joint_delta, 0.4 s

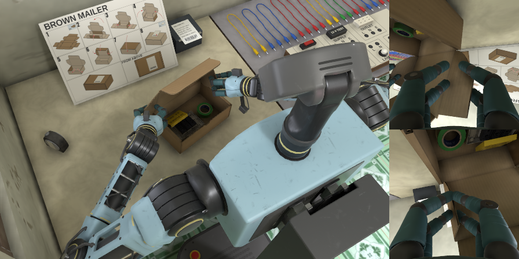R joints 18 53 -51 133 5 -54 -21, 472 -106 150, 77 33 -55, -22 94 26, 0, tips 19 -7 128, 19 4 127, -19 6 128, -19 -8 129. L joints 1 55 -32 135 17 -44 -52, 459 126 148, 73 -43 -54, 47 88 -7, 13, tips 19 14 131, 19 -15 131, -19 -15 131, -19 12 130. Torso joints 758. Base. Camera -136 338 1098, 43 -27 -86, -48 -88 3

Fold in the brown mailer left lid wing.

R500500500500500501500500t500514492i500481488m500477486r500525485 L548521487503577467471503t500503500i500500500m500500500r500496499 B500500500
